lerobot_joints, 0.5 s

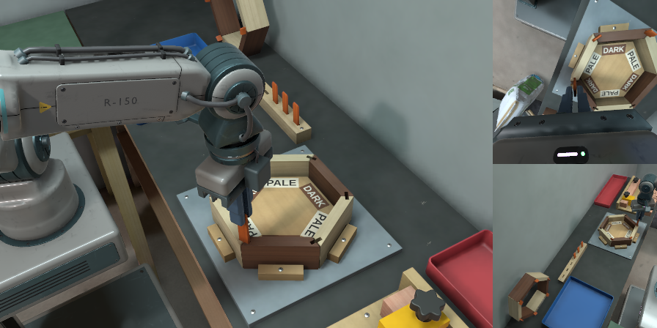R joints -65 -46 -88 116 -49 74 60, 321 -315 124, 0 0 -100, 90 44 0, 9. Torso joints 398. Camera 117 -742 654, 34 65 -68, 86 -51 -7
{"j1.pos": -65.3, "j2.pos": -46.2, "j3.pos": -87.6, "j4.pos": 116.0, "j5.pos": -48.6, "j6.pos": 73.9, "j7.pos": 59.9, "grip.pos": 8, "t1.pos": 398.1}

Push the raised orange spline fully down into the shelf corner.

{"j1.pos": -65.1, "j2.pos": -45.9, "j3.pos": -87.0, "j4.pos": 115.5, "j5.pos": -48.0, "j6.pos": 74.5, "j7.pos": 59.6, "grip.pos": 13, "t1.pos": 398.2}
